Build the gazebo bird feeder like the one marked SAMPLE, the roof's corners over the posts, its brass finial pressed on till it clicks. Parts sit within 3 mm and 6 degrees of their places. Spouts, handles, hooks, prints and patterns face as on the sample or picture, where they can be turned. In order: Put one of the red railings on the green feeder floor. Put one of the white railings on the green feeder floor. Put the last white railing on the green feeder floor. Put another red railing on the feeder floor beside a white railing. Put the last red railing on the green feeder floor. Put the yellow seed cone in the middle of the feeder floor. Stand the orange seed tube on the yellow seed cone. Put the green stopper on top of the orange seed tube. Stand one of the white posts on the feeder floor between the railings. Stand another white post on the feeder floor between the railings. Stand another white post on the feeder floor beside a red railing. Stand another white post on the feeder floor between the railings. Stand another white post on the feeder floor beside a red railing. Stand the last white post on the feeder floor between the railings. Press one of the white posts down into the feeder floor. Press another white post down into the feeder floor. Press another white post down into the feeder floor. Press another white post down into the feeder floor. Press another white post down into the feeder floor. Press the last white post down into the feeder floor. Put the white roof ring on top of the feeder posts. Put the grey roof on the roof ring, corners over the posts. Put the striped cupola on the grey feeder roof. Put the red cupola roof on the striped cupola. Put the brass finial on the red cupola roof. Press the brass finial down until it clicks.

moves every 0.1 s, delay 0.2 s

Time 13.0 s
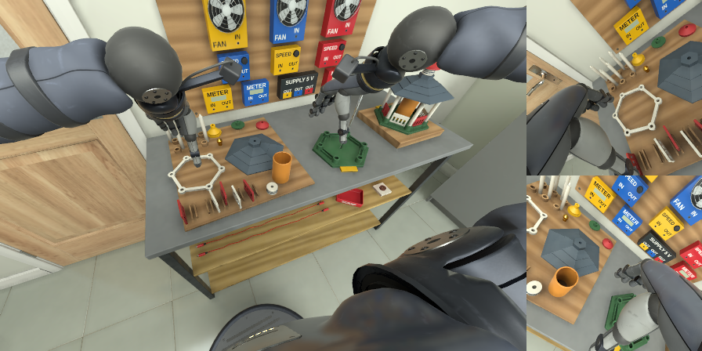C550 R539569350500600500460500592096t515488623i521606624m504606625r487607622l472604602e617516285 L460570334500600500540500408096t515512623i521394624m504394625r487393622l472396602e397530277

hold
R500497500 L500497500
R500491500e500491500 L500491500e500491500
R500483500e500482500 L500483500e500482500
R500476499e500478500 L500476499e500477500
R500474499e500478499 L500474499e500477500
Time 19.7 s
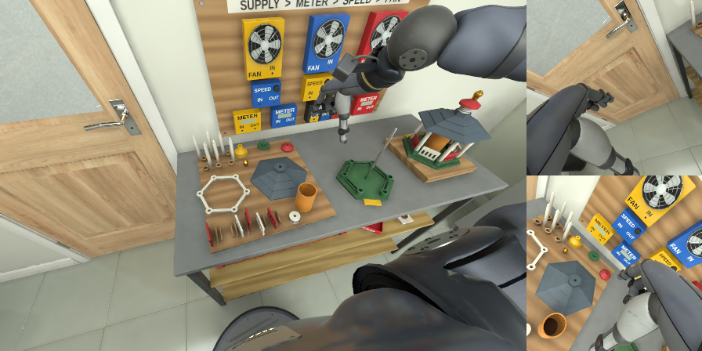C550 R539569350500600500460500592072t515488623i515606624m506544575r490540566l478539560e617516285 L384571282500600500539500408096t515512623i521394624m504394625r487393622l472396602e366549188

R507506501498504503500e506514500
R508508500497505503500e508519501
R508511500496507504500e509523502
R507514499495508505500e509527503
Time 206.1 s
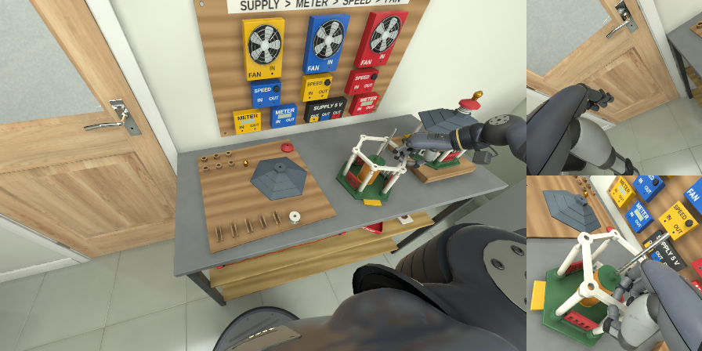C550 R615615361490599510420486559001t518535607i519556608m506545562r490543555l478542551e630552270 L383571282500600500539500408096t515512623i521394624m504394625r487393622l472396602e366549188

R500506500
R500506500
R500506500499500498500
R500504500498500497500
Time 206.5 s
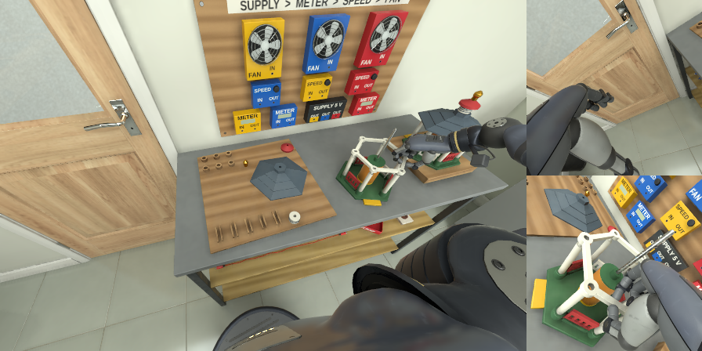C550 R615617361490599511420486558001t518535607i519556608m506545562r490543555l478542551e629552270 L383571282500600500539500408096t515512623i521394624m504394625r487393622l472396602e366549188

R500502500
hold
hold
hold
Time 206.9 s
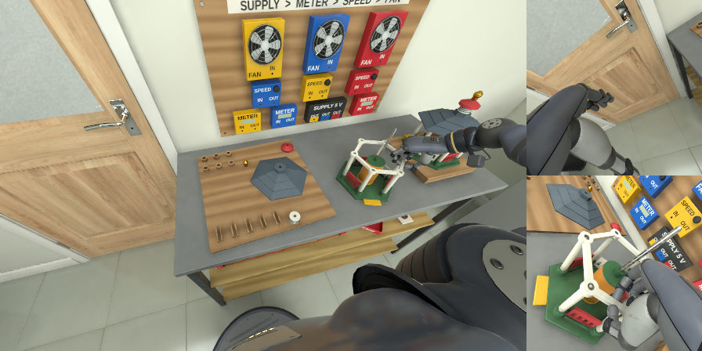C550 R615619361493599509419489558001t518535607i519556608m506545562r490543555l478542551e629552271 L383571282500600500539500408096t515512623i521394624m504394625r487393622l472396602e366549188

Rt500503499i500497498
R500499499t500499500i500499500
Rt500498500i500502500
R500497499t500497500i500503499
R497492498499500499500t500496501i499504499
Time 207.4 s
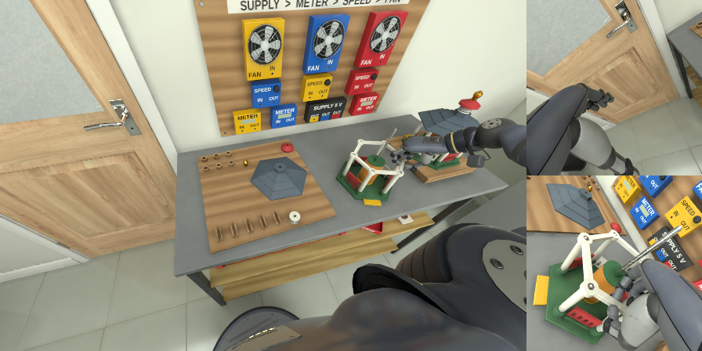C550 R615619361493599509419489558001t518534607i519556608m506545562r490543555l478542551e629552271 L383571282500600500540500408096t515512623i521394624m504394625r487393622l472396602e366549188

R493486494t500495500i499507500m500499503r500499502l500499501
R483484487499498500500t500497499m500499506r500498506l501497503
R474486480498497501500t500499499r500499504l500499504
R466490476498497501500m500500506r500497504l501499503
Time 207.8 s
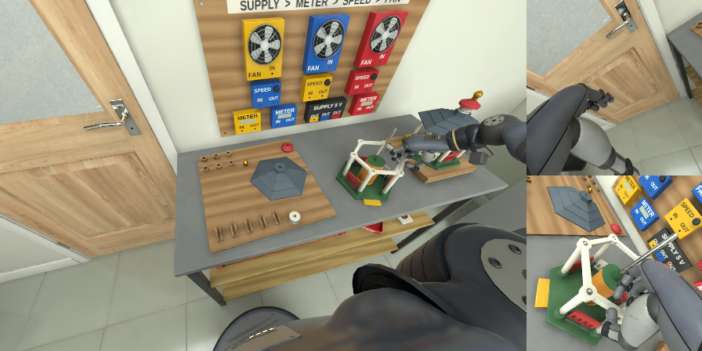C550 R614616360494599508419490558009t518530607i518561608m506545563r490543556l478542551e630551269 L383571282500600500540500408096t515512623i521394624m504394625r487393622l472396602e366549188

R461494476497496501500m500500505r500498504l500501504e501497484
R457498481497496500500m500499505l501499504e501499491
R455499488497496500500l501499504
R454499496497496501500r500501502
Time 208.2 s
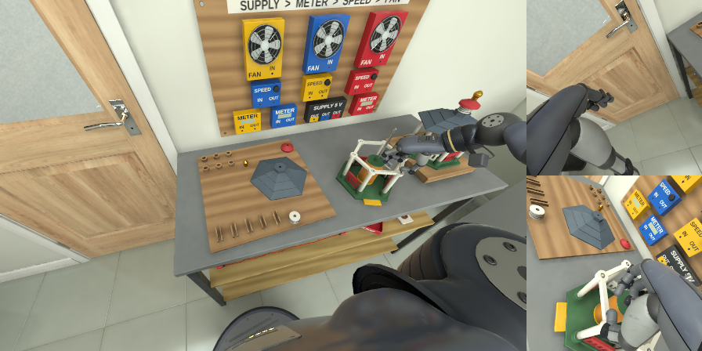C550 R600611351493600505417491554011t518529606i517565608m506544571r490539562l478540556e630549262 L383571282500600500540500408096t515512623i521394624m504394625r487393622l472396602e366549188

R456500501496496501500
R466499503497497501500
R478499503499498500500
R490499501500499500500r500500501
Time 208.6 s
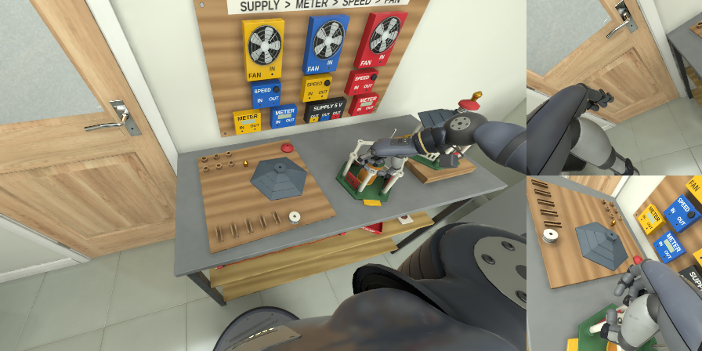C550 R580611348492600499414494550010t518529606i517565608m506543574r490540565l479539560e630549266 L383572282500600500539500408096t515512623i521394624m504394625r487393622l472396602e366549188

R497499500
hold
hold
hold
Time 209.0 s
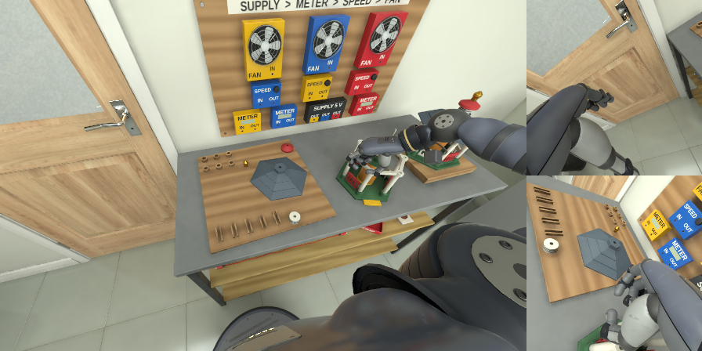C550 R574611349492600498413494548010t518529606i517565608m506543574r490540566l479539560e630549269 L383572282500600500540500408096t515512623i521394624m504394625r487393622l472396602e366549188

Rt500497505i499504506m500500505
Rt500487514i498516515m499503521
Rt500474517i502530516m498524542
Rt499466511i506532508m499555543
Rt499473503i507521501m501553526
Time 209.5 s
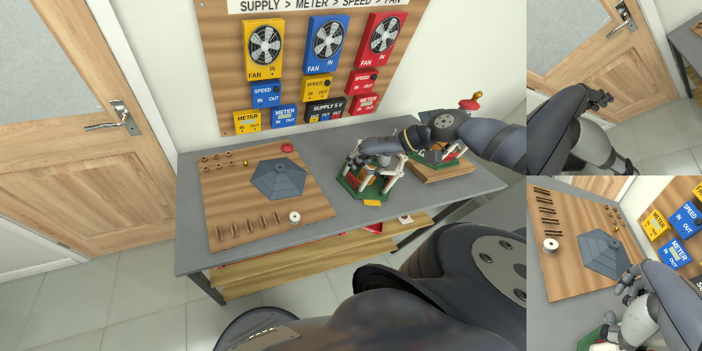C550 R574611349492600498413494548018t518524613i516572617m506543582r490540566l479539560e630549269 L383572282500600500540500408096t515512623i521394624m504394625r487393622l472396602e366549188

Rt498486499i505510499m502538507
Rt498495499m501516500
hold
R499500500
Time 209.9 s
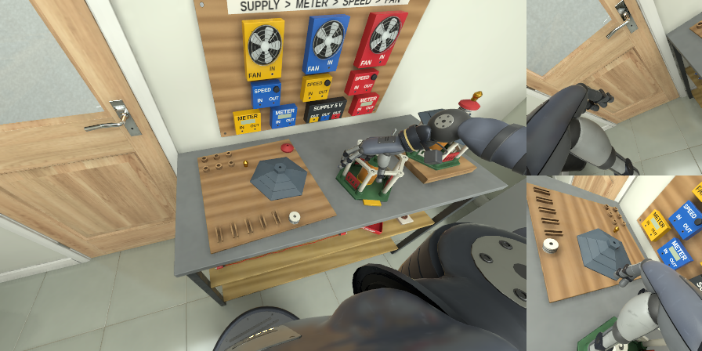C550 R574611349492600498413494548096t516489624i523605624m506600626r490540566l479539560e630549269 L383572282500600500540500408096t515512623i521394624m504394625r487393622l472396602e366549188

R492497503499499500500
R482496508499498500500
R469500515498497500500
R459506519497497500500t500507502i500496501m500496500
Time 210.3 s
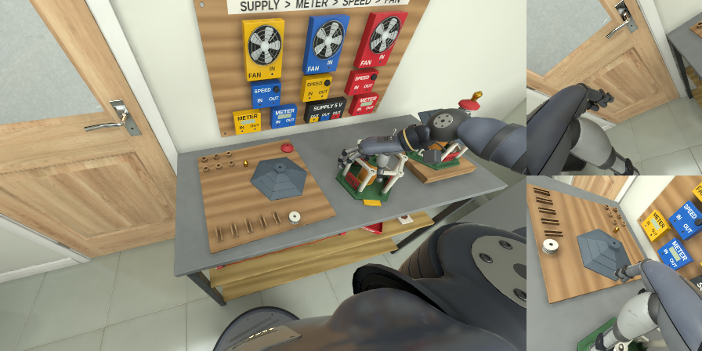C550 R573610349492600498412494548096t515487623i524604625m506606625r490540566l479539560e629549270 L383571282500600500540500408096t515512623i521394624m504394625r487393622l472396602e366549188

R454510521497496500500t500515502i500488501m500488500
R452512522497496500500t500514501i500490500m500488500
R452513521497496500500i500494499m500488500
R452514521497496500500i500493499m500488500
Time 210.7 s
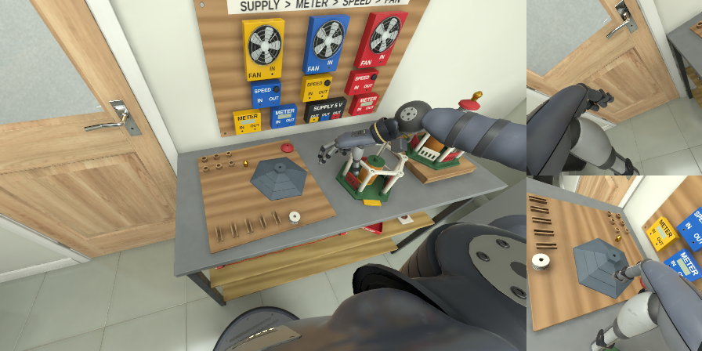C550 R557612357492599493410496543090t515494624i523597627m506601625r490540566l479539560e625551286 L383572282500600500540500408096t515512623i521394624m504394625r487393622l472396602e366549188

R453515521498496500500i500490500m500489500
R453516521498496500500t500502498i500497500m500495500
R454516521498497500500t500508500i500496500m500497500
R457516519498497500500t500503500i500499499m500497499r500501499
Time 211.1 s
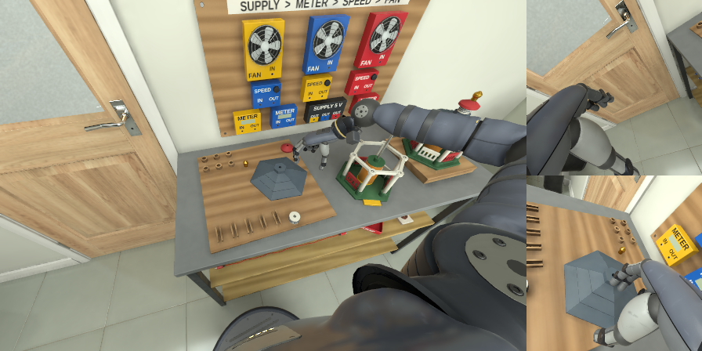C550 R536618366493599488407498538066t515504625i523586626m506585625r490540566l479539560e614556307 L383571282500600500540500408096t515512623i521394624m504394625r487393622l472396602e366549188

R468514514498497500500t500502500i500499500m500499500r500501500
R480512509499498500500t500502500i500499500m500499500
R491507504t500509500i500496500m500496500r500500498l500500498
Rt500501500i500499500m500499500r500499500l500501500
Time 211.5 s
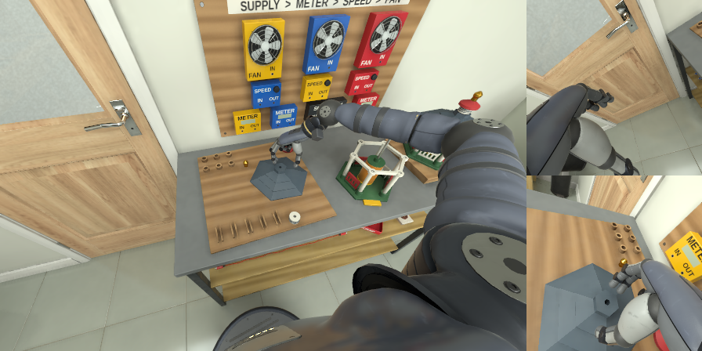C550 R519625374494598483406500533059t515509625i523583625m506581625r490540566l479539560e599561321 L384572282500600500540500408096t515512623i521394624m504394625r487393622l472396602e366549187

Rt500500499m500502500r500500501l500500501
Rt500498500r500500501l500500501
R500500500
R500505500
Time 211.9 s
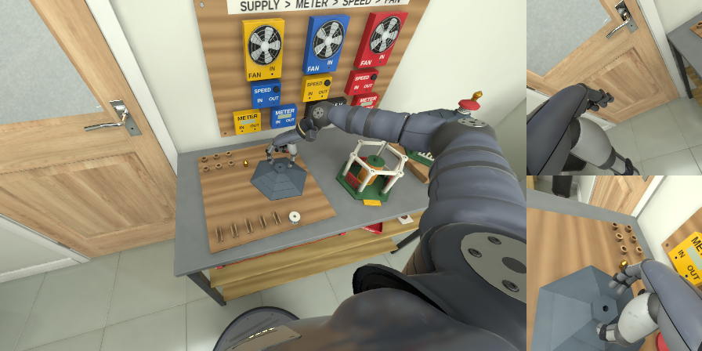C550 R516627375494598483405500533054t515512624i523582625m506580625r490540566l479539559e597562323 L383571282500600500539500408096t515512623i521394624m504394625r487393622l472396602e366549188

R500509500
R500511500
R500510499t500505500i500496500m500496500
R501508499i500495500m500495500
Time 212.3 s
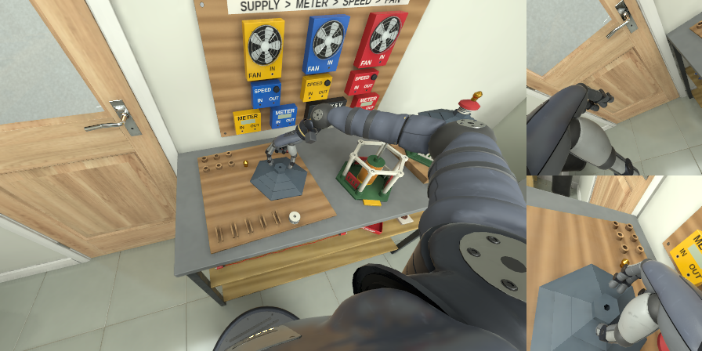C550 R516629375494598484405500533055t515512625i523582626m506582625r490540566l479539560e597563323 L383572282500600500540500408096t515512623i521394624m504394625r487393622l472396602e366549188

R501504500t500505500i500495500m500495500
R500501500t500504500i500495500m500495500
Rt500504500i500495500m500495500
Rt500504500i500495500m500495500
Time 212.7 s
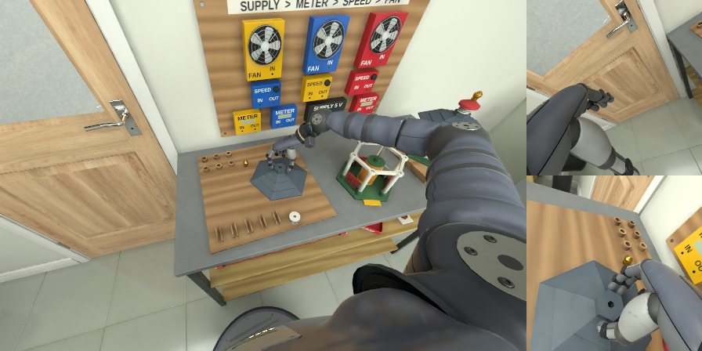C550 R517632375494598484405500533046t515516625i523577626m506577625r490540566l479539560e596564323 L383572282500600500539500408096t515512623i521394624m504394625r487393622l472396602e366549188

Rt500504500i500499500m501500500
Rt500503499i500498499m500499499
Rt500509498i500495499m500496499r500500498l500500498
Rt501514497i499492499m500492498r500500497l501500497
Rt501515497i499491499r500500497
R500498500t501516497i499491498m500492498r500500497l501501497
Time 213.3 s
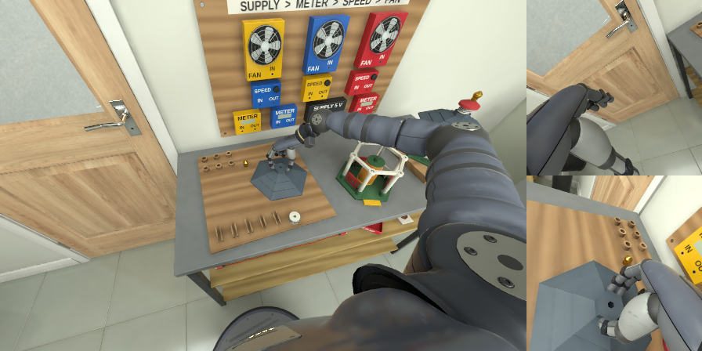C550 R516632375494598484405500533038t515520624i524573625m506574625r490540565l478539559e596564323 L383572282500600500539500408096t515512623i521394624m504394625r487393622l472396602e366549188

R500489500r500500497
R500476500r500500497l500500498
R501461500r500500497l500500498
R503449499e507480498
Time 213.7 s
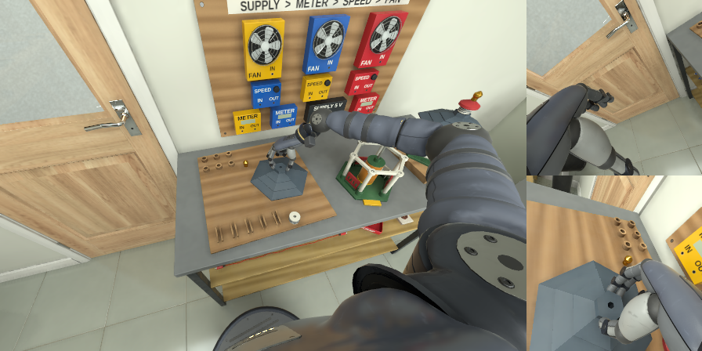C550 R516631375494598483405500533037t515521624i523572625m507572625r490540561l479540555e596564323 L383572282500600500540500408096t515512623i521394624m504394625r487393622l472396602e366549187

R505444499r500501497l500501498
R509444500
R514446500500501500500
R518447499500502500500r499501499l500501499
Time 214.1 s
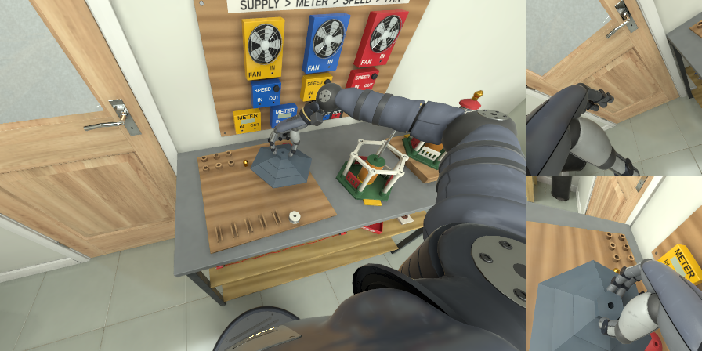C550 R517614375494599484406500533037t515521624i523572625m507572625r490540559l479540553e600556322 L383571282500600500540500408096t515512623i521394624m504394625r487393622l472396602e366549188

R524450498499503500500
R529453499499503500500
R536458499500503500500t502516497r500502499l500500499
R541463498500503500500
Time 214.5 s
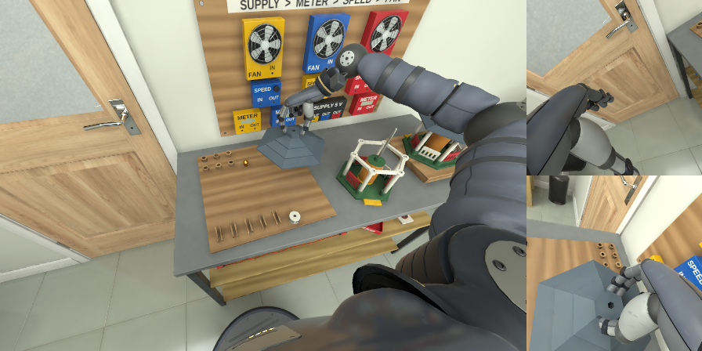C550 R525588375494598484406500535037t515521624i523572625m507572625r490541557l478542552e604551318 L383571282500600500539500408096t515512623i521394624m504394625r487393622l472396602e366549188

R546470498500504500500
R550477498500505500500
R552483498500505500500
R553487498499505499500
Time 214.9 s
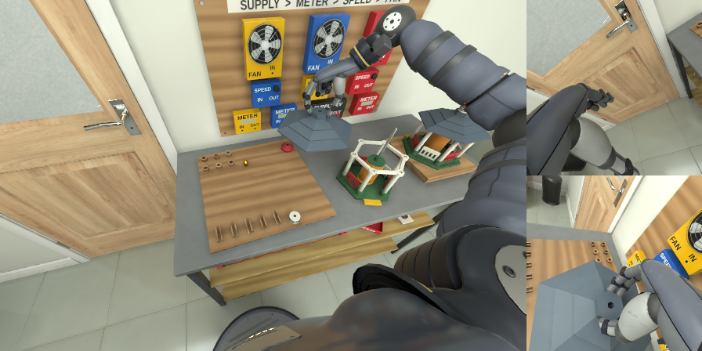C550 R540574374493599484408499539037t515521624i523572625m507572625r490543556l478542551e611548311 L383571282500600500539500408096t515512623i521394624m504394625r487393622l472396602e366549188

R554490498499505499500
R554492498500505500500
R555494498500506500500
R555495498500506500500
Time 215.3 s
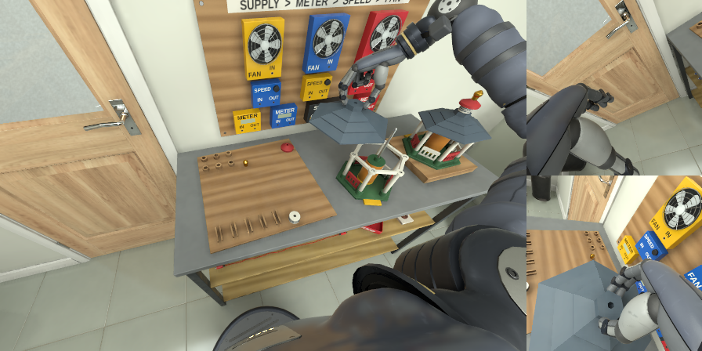C550 R566567373492598485412500548037t515521624i523572625m507572625r490543556l478542551e617548303 L383571282500600500539500408096t515512623i521394624m504394625r487393622l472396602e366549188

R553498498500505500500
R549503498500505499500
R535508499500504499500
R520511499
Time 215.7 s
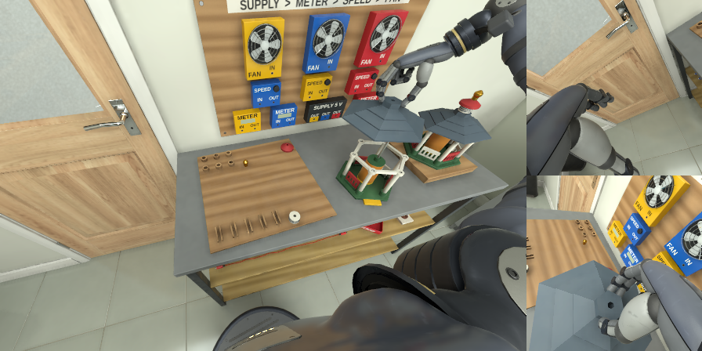C550 R587565372490598486416499554037t515521624i523572625m507572625r490543556l478542551e621549296 L383571282500600500539500408096t515512623i521394624m504394625r487393622l472396602e366549188

R508507499500501500500
hold
R499499500500500499500
R499499500
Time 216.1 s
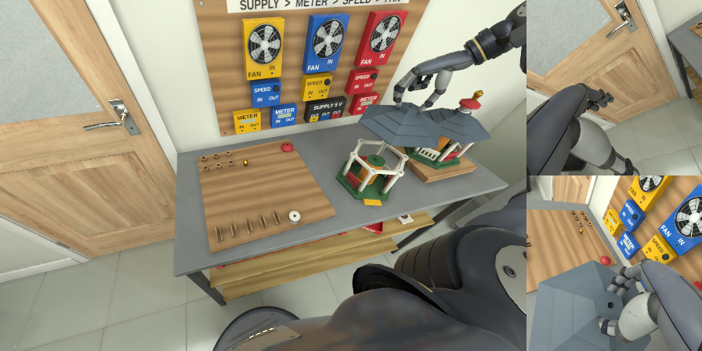C550 R600569371489598486419499558037t515520624i523572625m507572625r490543556l478542551e622550293 L383571282500600500540500408096t515512623i521394624m504394625r487393622l472396602e366549188

hold
hold
R499502499
R499505499
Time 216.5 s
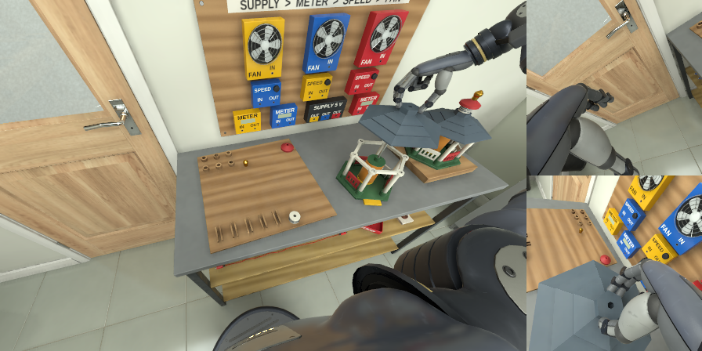C550 R600569371490599486419500558037t515520624i523572625m507572625r490543556l478542551e622550294 L383571282500600500540500408096t515512623i521394624m504394625r487393622l472396602e366549188

R499507500
R500507500501500499500
R500507500
R500505500500500500500
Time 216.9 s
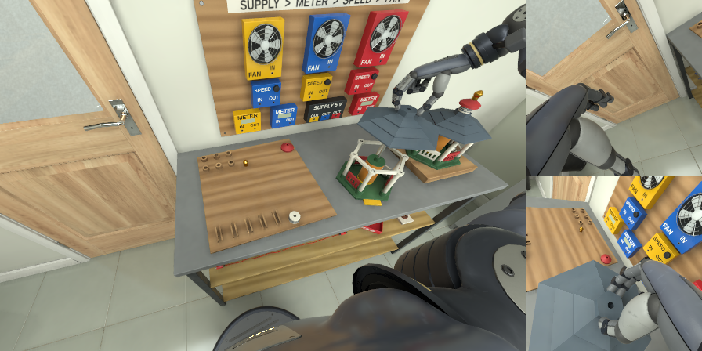C550 R600571371490599486419500558037t515520624i523572625m507572625r490543556l478542551e623550293 L383571282500600500539500408096t515512623i521394624m504394625r487393622l472396602e366549188

R499502500
R499500499
hold
hold
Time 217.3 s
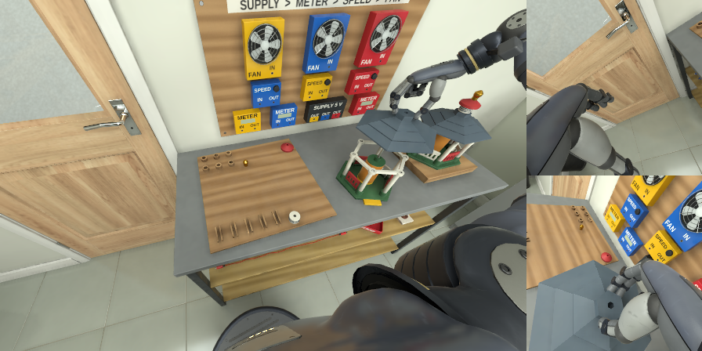C550 R600574371491599486419500558037t515520624i523572625m507572625r490543556l478542551e623550292 L383571282500600500539500408096t515512623i521394624m504394625r487393622l472396602e366549188

R500506500t503517496m499493498
R500515500
R500525500
R500532499
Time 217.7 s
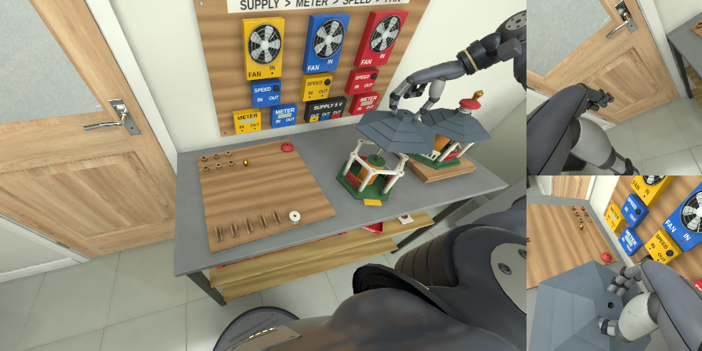C550 R600575371490599486419500558037t516521624i523572625m506572625r490543556l478542551e623550291 L383571282500600500539500408096t515512623i521394624m504394625r487393622l472396602e366549188

R500535499t501516497
R500533500
R500527500
R500521500
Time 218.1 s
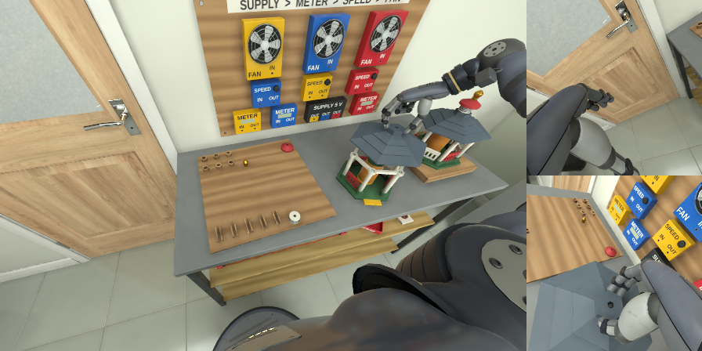C550 R600586371490599486419500558037t517521624i523573625m506572625r490543556l478542551e624550289 L383571282500600500539500408096t515512623i521394624m504394625r487393622l472396602e366549188

R500515499
R500510499t500516496i500492499
hold
R499500500
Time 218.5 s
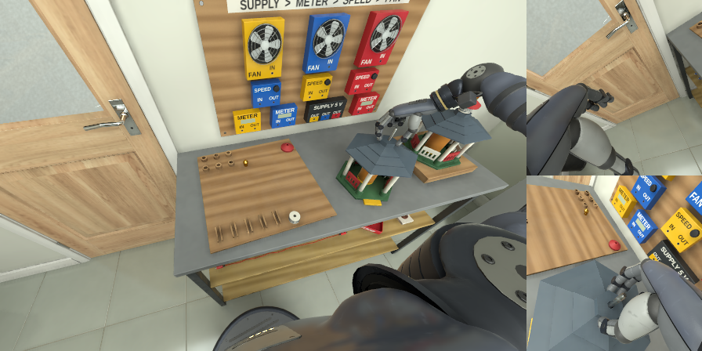C550 R600598371490599486419500558037t517521625i523573625m506572625r490543556l478542551e625551288 L383571282500600500540500408096t515512623i521394624m504394625r487393622l472396602e366549188

hold
hold
R500499500t500512498i500494499m500494499
Rt500504500i500498500m500498500
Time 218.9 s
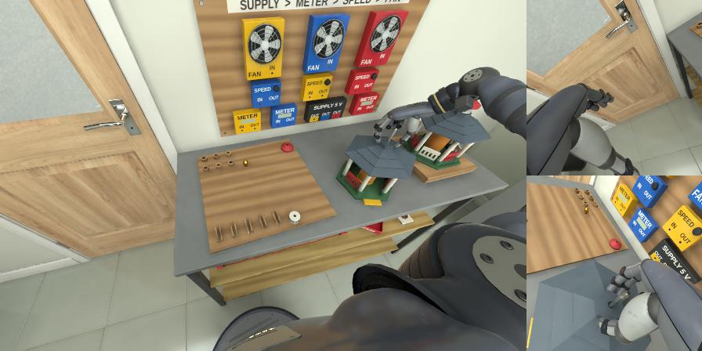C550 R600600371490599486419500558037t516521624i524573626m506572625r490543556l478542551e625551288 L383571282500600500540500408096t515512623i521394624m504394625r487393622l472396602e366549188

R500498500t500499500i500501500m500501500
R500496499t500498500i500502500m500502500
R500488499t500497500i500503500m500503500
R498482500t500496500i500504500m500504500
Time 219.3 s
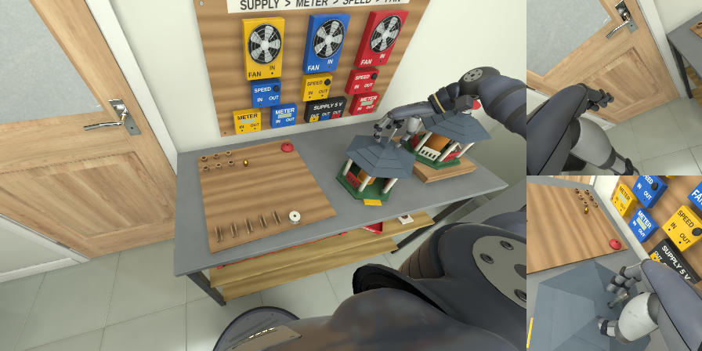C550 R600600371490599486419500558040t516519625i524574626m506574626r490543556l478542551e625551288 L383571282500600500540500408096t515512623i521394624m504394625r487393622l472396602e366549188

R490482500t500494500i500507500m500507500r500498504l501499504
R480486500500499499500t500498500i500503500m500502500l500499503
R467498499501498499500r500498506l501498506
R458510498501497500500l500499503
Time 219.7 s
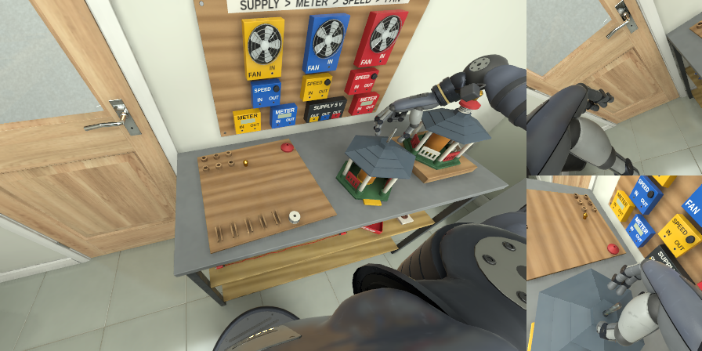C550 R598593371490599487419500558049t515515625i524578626m506579626r490542557l478541552e625550288 L383571282500600500540500408096t515512623i521394624m504394625r487393622l472396602e366549188

R455519492500496500500r500500504l500500503
R456523486500496500500r500500502l500500502
R458524481500497501500r500500502
R460524477500497501500r500500502l501500501
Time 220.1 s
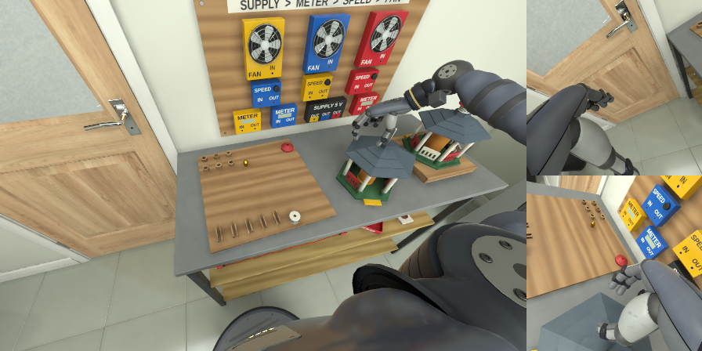C550 R580598369492599487416501554050t515514625i524579626m506579626r490541563l478540557e624550289 L383571282500600500540500408096t515512623i521394624m504394625r487393622l472396602e366549188

R462524474501496500500l501500501
R462524472501496500500
R463524471500497500500
R464524471500497500500
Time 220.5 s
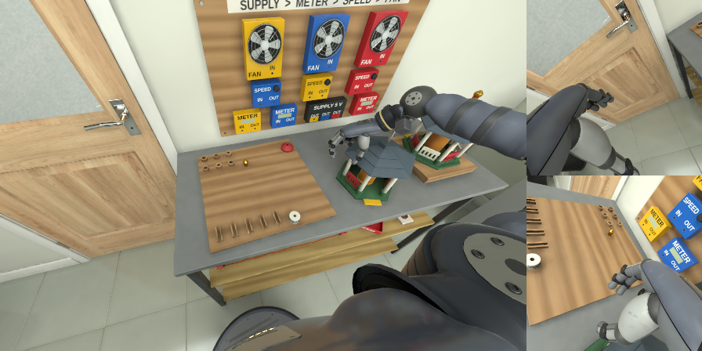C550 R562608359493599487413500549050t515515625i524579626m506578626r490541566l479539559e625550288 L383571282500600500540500408096t515512623i521394624m504394625r487393622l472396602e366549188

R465524470500497500500
R465524469500497501500
R465524469501496501500
R466525469501496500500
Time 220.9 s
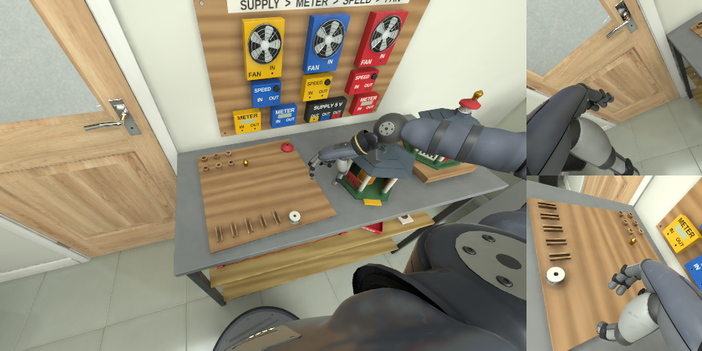C550 R546619347494599487411501545050t515515625i524579626m506578626r490541566l479539559e625550289 L383571282500600500539500408096t515512623i521394624m504394625r487393622l472396602e366549188

R466525470500497500500
R469525473500497500500
R476520480
R485515487500498500500
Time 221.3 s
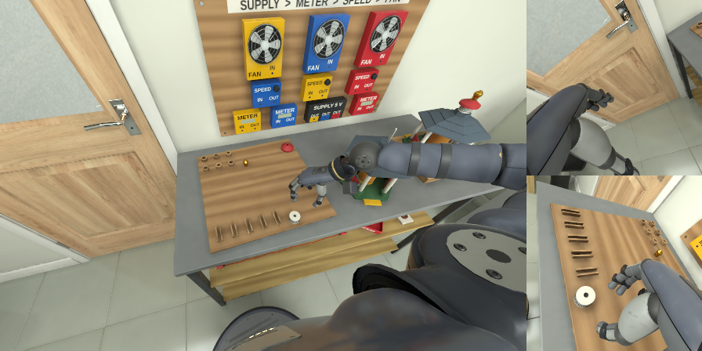C550 R531630334494599487409500540050t515515625i524579626m506578626r490541566l479539559e622553294 L383571282500600500539500408096t515512623i521394624m504394625r487393622l472396602e366549188

R493508493
hold
R501500500
hold
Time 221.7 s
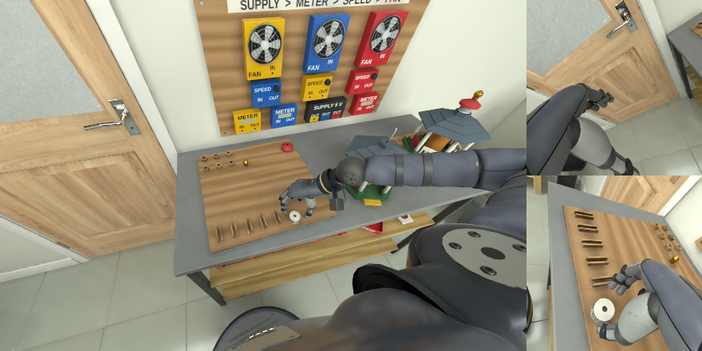C550 R525635329495599487408500538050t515515625i524579626m506578626r490541566l479539559e619557299 L383571282500600500539500408096t515512623i521394624m504394625r487393622l472396602e366549188

R500501501
R500507500
R501512500500501500500
R501514500
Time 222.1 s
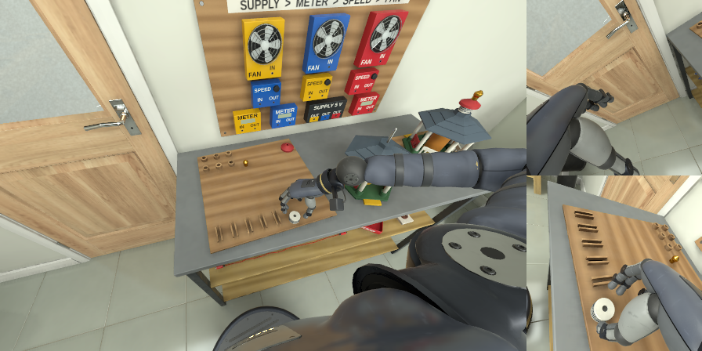C550 R525636329495599487408500538050t515515625i524579626m506578626r490541566l479539559e619557300 L383571282500600500540500408096t515512623i521394624m504394625r487393622l472396602e366549188

R500513500t500504500i500495500m500495500
R500509500t500505500
R501505500t499505500i500494500m500494500
Rt499505500i500493500m500494500
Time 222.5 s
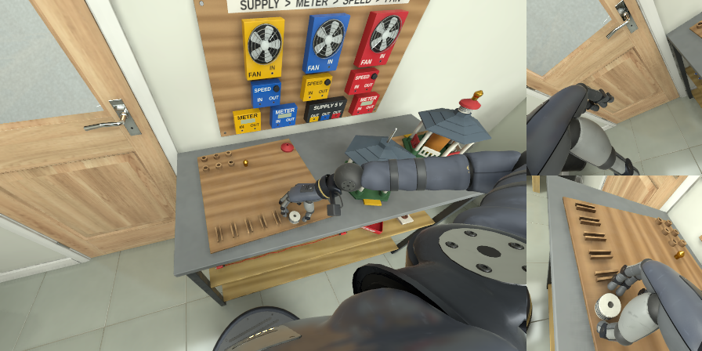C550 R526641329495599487408500539045t516516625i524577626m506576626r490541566l479539559e618559301 L383571282500600500540500408096t515512623i521394624m504394625r487393622l472396602e366549188

Rt500504500i500494500m500494500
Rt500505500i500493500m500494500
Rt500505500i500493500m500494500
Rt500501500i499498500m500494500
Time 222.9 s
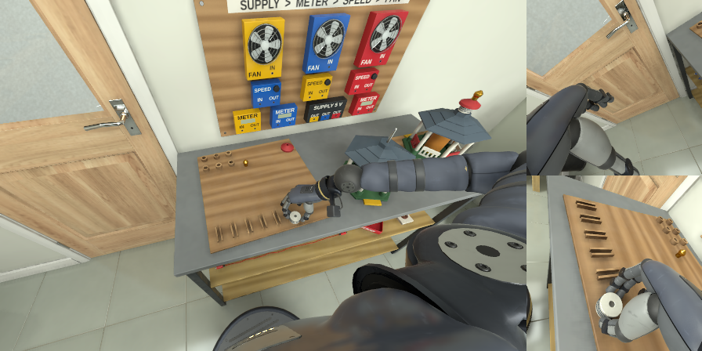C550 R526642329495599487408500539032t515522625i524569626m506568626r490541566l479539559e618559301 L383571282500600500540500408096t515512623i521394624m504394625r487393622l472396602e366549188

Rt501505499i499497499m500499499
R500498500t501507499r500500498l500500498
R500490500r500500497
R501481501t500506499m500499499r500500497l500500497
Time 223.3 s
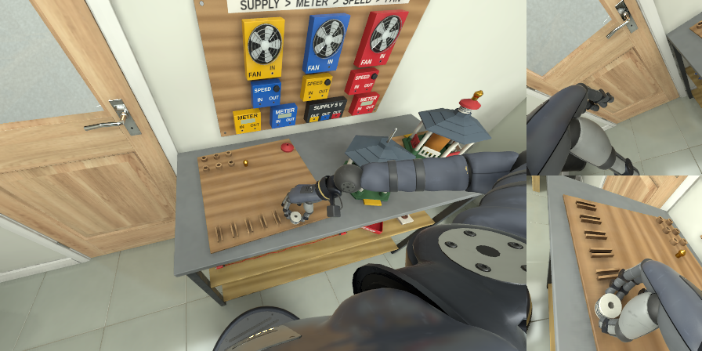C550 R526642329495599487408500539029t515522625i524566626m506566626r490541566l479539559e618559301 L383571282500600500540500408096t515512623i521394624m504394625r487393622l472396602e366549188

R508474505t500505499m500498499r500500497
R517471509
R526468515
R532467518
